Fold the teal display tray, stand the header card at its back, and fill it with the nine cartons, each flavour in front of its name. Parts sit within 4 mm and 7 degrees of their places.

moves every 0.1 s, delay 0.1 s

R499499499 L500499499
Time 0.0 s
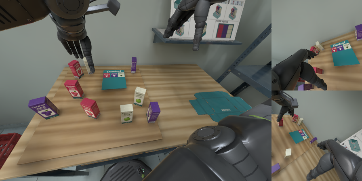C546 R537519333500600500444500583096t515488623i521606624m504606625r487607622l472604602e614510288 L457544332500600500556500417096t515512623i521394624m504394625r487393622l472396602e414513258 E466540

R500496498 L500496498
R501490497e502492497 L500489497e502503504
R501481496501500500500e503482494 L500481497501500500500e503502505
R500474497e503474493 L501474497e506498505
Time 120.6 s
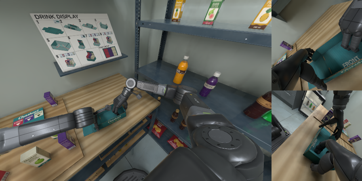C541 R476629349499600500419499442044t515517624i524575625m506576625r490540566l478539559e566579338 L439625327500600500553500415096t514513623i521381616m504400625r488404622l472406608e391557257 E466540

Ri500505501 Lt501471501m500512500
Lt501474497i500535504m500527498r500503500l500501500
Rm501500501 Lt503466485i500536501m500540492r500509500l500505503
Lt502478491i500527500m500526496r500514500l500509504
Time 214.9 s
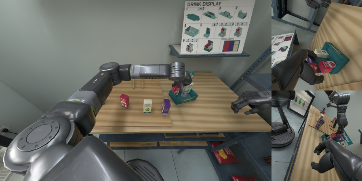C544 R633598316500600500406500533031t515524624i524570626m507570626r490540566l478539560e615556248 L567594362500588548401508485058t515490624i523418625m506417625r490460566l479461560e468560346 E535543

L460488459480513488500
L461493460481513489500e442505495
L462498462481513489500
L469504469483511490500
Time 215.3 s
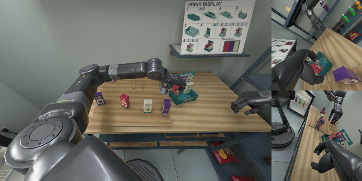C544 R633598316500600500406500533031t515524624i524570626m507570626r490540566l478539560e615556249 L552591345522595521403522499058t515490624i523418625m506417625r490460566l479461560e444562346 E535543

L477510477485509492500
L486512486488507494500
L493511493492505496500
L498506497496503498500
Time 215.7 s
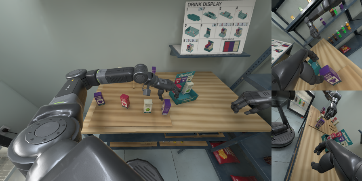C544 R633598316501600500406501533031t515524624i524570626m507570626r490540566l478539560e615556249 L545595336533594500406533505058t515490624i523418625m506417625r490460566l479461560e429565341 E535543

hold
hold
L499499499
hold
L499506499t500495500i500505500m500505500
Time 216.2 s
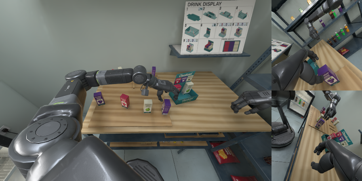C544 R633598316501600500406501533031t515524624i524570626m507570626r490540566l478539560e615556249 L544596336534594497406534506058t515490624i523418625m506417625r490460566l479461560e428566341 E535543

L500518499
L500525498501499500500t500495500i500505500m500505500
L500523498t500496500i500505500m500505500
L500515499t500496500i500505500m500505500
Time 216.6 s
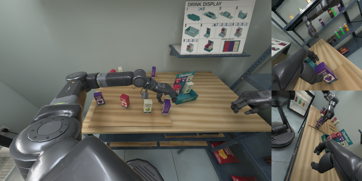C544 R633598316501600500406501533031t515524624i524570626m507570626r490540566l478539560e615556249 L544602336534594498406534506049t515485625i523422625m506422625r490460566l479461560e428569340 E535543

Lt500496500i500505500m500505500
Lt500496500i500505500m500505500
Lt500496500i500505500m500505500
Lt500496500i500505500m500505500
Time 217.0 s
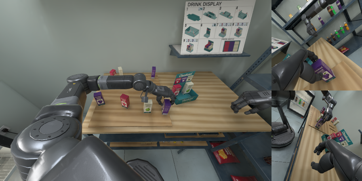C544 R633598316501600500406501533031t515524624i524570626m507570626r490540566l478539560e615556249 L544606336534594498406534506038t515481625i523428625m506428625r490460566l479461560e427571339 E535543

Lt500495500i500505500m500505500
Lt500495500i500503500m500506500
Lt500496499m500502499
Lt500491498i500504499m500503498r500500498l500499498
Lt501485496i499507498m500506497r500500497l501500497
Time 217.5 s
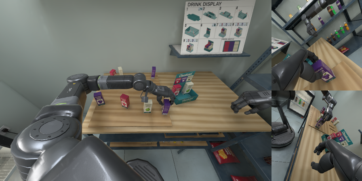C544 R633598316501600500406501533031t515524624i524570626m507570626r490540566l478539560e615556249 L544606336534594498406534506031t515478625i524432626m506432626r490460566l479461559e427571339 E535543

Ll501499497
Lt501485497i499508498m500508498r500500497l501499497
Lr500500497
L500499498l500500498
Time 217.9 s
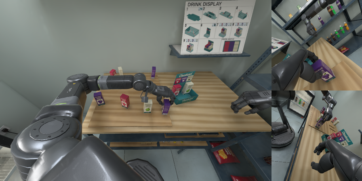C544 R633598316501600500406501533031t515524624i524570626m507570626r490540566l478539560e615556249 L544606336534594498406534506029t515477624i524433625m507432625r490460563l479460556e428571339 E535543

L501499498r500500497l500500498
hold
Lr500499497l500499498
hold
hold
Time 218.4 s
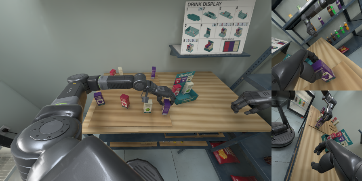C544 R633598316501600500406501533031t515524624i524570626m507570626r490540566l478539560e615556249 L545606336534594498406534506029t515477624i524433625m507433626r490459558l479459553e428571339 E535543

L500489499t502484496r500499498l500499498
L501479499500498500500
L505473500501489499500
L511474501502479499500m499507497r499499499
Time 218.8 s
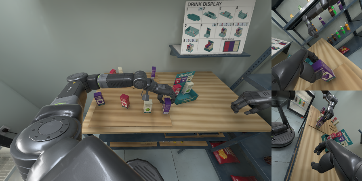C544 R633598316501600500406501533031t515524624i524570626m507570626r490540566l478539560e615556249 L545602336534594498406534505029t515477624i524433625m507433626r490458557l478458551e428570340 E535543

L518477503503472498500
L524480506504469497500
L527484508504469497500
L529486509503469497500e558512504
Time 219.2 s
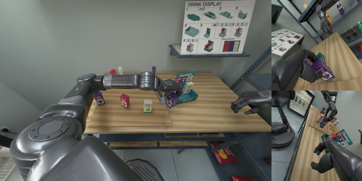C544 R633598316501600500406501533031t515524624i524570626m507570626r490540566l478539560e615556249 L553593338534593516413537469029t516477624i524433625m506433625r490458556l478458551e438573342 E535543

L530487509503468497500e565508501
L531489509504468498500
L531492509504469498500
L532493510504469498500
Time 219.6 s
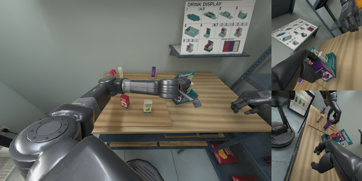C544 R633598316501600500406501533031t515524624i524570626m507570626r490540566l478539560e615556249 L565588344526591534436542436029t516477624i524433625m506433625r490458556l478458551e463577342 E535543

L531495511504469498500
L531496512504469498500e564491477
L531498513503469498500e562488472
L529500514503470499500e558486468
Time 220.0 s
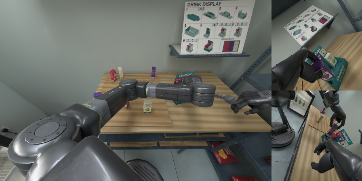C544 R633598316501600500406500533031t515524624i524570626m507570626r490540566l478539560e615556249 L576587349514588545466547418029t516477624i524433625m506433625r490458556l478458551e490576335 E535543

L525504514503471499500e553481467
L521506516503473499500e547476466
L515508516503477498500e541477467
L509509514503481499500e533482467
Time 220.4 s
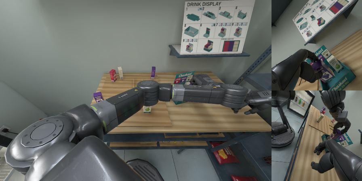C544 R633599316500600500406500533031t515524624i524570626m507570626r490540566l478539560e615556249 L588589356494586550507551414029t516477624i524433625m506433625r490458556l478458551e511569322 E535543

L503508510502486499500e525488472
L500506505501491499500e516492480
L498503502500495499500
hold
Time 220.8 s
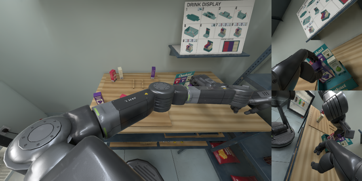C544 R633599316500600500406500533031t515524624i524570626m507570626r490540566l478539560e614556249 L589593360486585551523552418029t516477624i524433625m506433625r490458556l478458551e522563311 E535543

L498499500500500500500
hold
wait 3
L497499500
hold
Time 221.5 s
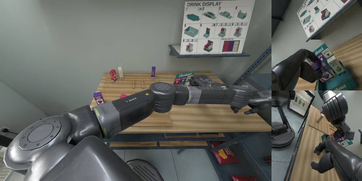C544 R633599316500600500406500533031t515524624i524570626m507570626r490540566l478539560e615556249 L589593360486585550523552418029t516477624i524433625m506433625r490458556l478458551e522563310 E535543

hold
hold
L497507501
L496515502500501500500e497504502
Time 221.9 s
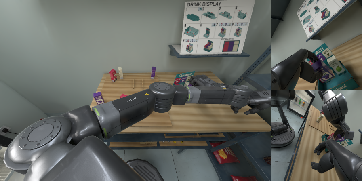C544 R633599316500600500406500533031t515524624i524570626m507570626r490540566l478539560e615556249 L589593360486585550523552418029t516477624i524433625m506433625r490458556l478458551e522563311 E535543

L495520503499502499500e496506505
L496519504499502499500
L496520504499502499500
L496519504
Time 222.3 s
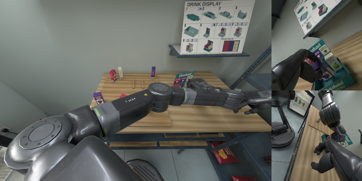C544 R633598316500600500406500533031t515524624i524570626m507570626r490540566l478539560e615556249 L588601361487586550522551417029t516477624i524433625m506433625r490458556l478458551e520566312 E535543

L494511510
L493504516500501500500
L492500521m500506498r500499500
L493500521
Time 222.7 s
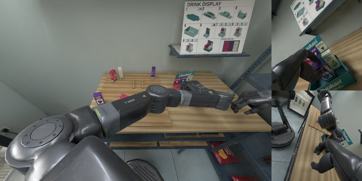C544 R633599316500600500406500533031t515524624i524570626m507570626r490540566l478539560e614556249 L587607366488586550521551417029t516477624i524433625m506433625r490458556l478458551e518569314 E535543

L494500513
L497501504
hold
hold
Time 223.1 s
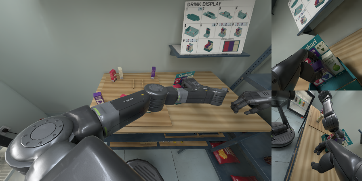C544 R633598316500600500406500533031t515524624i524570626m507570626r490540566l478539560e615556249 L585607371488586550520551416029t516477624i524433625m506433625r490457556l478458551e517569315 E535543

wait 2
Lt500488498i499506499m500504499
L498498500t500496500i500502500m500502500
L498497500t500501500i500499500m500499500
Lt500501500i500499500
